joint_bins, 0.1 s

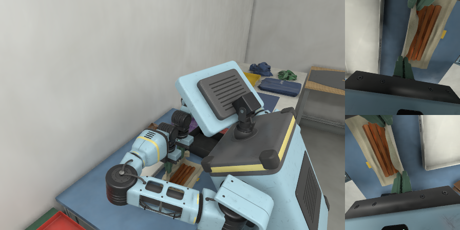R joints 149 21 -112 113 112 -70 -7, 421 -53 78, 0 2 -100, 100 0 0, 3. L joints 129 26 -90 114 99 -91 -1, 417 63 78, -1 0 -100, -100 0 1, 2. Torso joints 362. Base. Camera -28 707 821, 47 -72 -50, -84 -54 -1

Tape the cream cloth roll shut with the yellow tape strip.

126 127 128 125 128 127 126 0 127 128 128 125 127 128 125 0 128 128 128 128
